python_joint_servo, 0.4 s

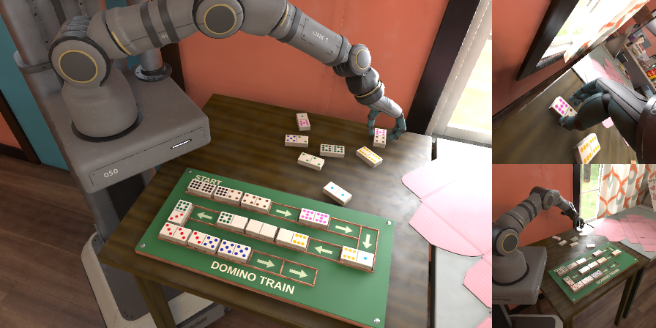R joints -62 67 7 57 -45 28 57, 347 565 24, 0 0 -100, 75 66 0, 34, tips 13 17 105, 18 63 106, 4 63 105. Torso joints 504. Base. Camera 768 -93 637, -60 37 -71, 54 84 -2
arm.servo_j([-1.084, 1.169, 0.127, 0.995, -0.792, 0.488, 0.997])
arm.gripper.move(0.034)
arm.move_thumb(0.013, 0.017, 0.105)
arm.move_index(0.018, 0.063, 0.106)
arm.move_middle(0.004, 0.063, 0.105)
torso.move(0.504)
base.move(0.000, 0.000, 0.000)

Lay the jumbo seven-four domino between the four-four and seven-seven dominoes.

arm.servo_j([-1.090, 1.187, 0.116, 0.989, -0.796, 0.473, 1.011])
arm.gripper.move(0.010)
arm.move_thumb(0.013, 0.023, 0.105)
arm.move_index(0.018, 0.057, 0.106)
arm.move_middle(0.004, 0.056, 0.105)
